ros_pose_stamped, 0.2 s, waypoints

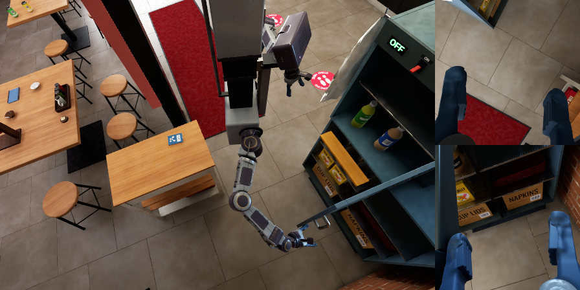R 294 -604 131, 82 20 -53, 25 -97 1, 72. L 280 70 409, 30 -18 -94, -81 -57 -15, 72. Base. Camera -12 -674 1311, -11 45 -89, 99 0 -12
right_pose: {position: {x: 0.2936, y: -0.6035, z: 0.1306}, orientation: {x: -0.867, y: -0.112, z: -0.482, w: 0.054}}
right_gripper: {position: 0.0719}
left_pose: {position: {x: 0.2805, y: 0.0696, z: 0.4092}, orientation: {x: 0.868, y: -0.463, z: 0.177, w: 0.009}}
left_gripper: {position: 0.0720}
base: {forward: 0.0000, left: 0.0000, turn_left: 0.000}

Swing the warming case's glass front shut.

right_pose: {position: {x: 0.2836, y: -0.5646, z: 0.1307}, orientation: {x: -0.866, y: -0.125, z: -0.480, w: 0.063}}
right_gripper: {position: 0.0720}
left_pose: {position: {x: 0.2806, y: 0.0694, z: 0.4092}, orientation: {x: 0.869, y: -0.463, z: 0.176, w: 0.009}}
